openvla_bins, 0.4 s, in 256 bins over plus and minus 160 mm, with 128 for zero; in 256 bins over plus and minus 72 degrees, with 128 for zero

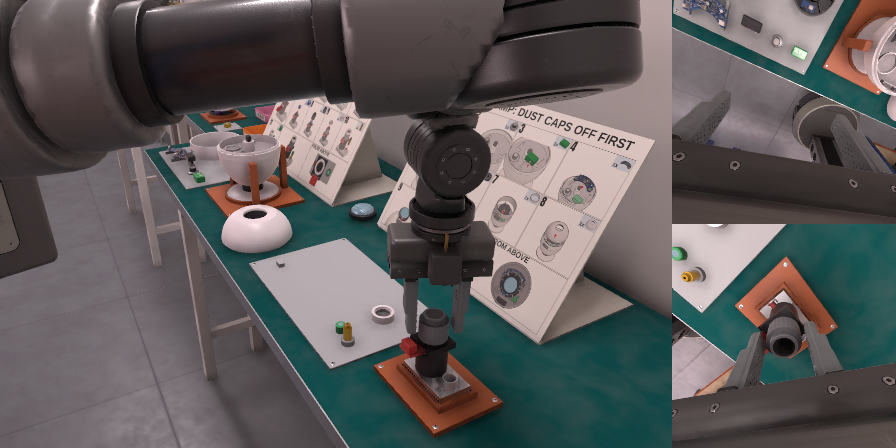R 116 114 665, 2 90 44, 100 -2 0, 44. L -373 -305 1221, 2 90 44, 63 33 -70, 110. Camera 1315, -2 -90 -45

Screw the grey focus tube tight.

128 128 128 126 58 93 101 128 128 128 128 128 128 255
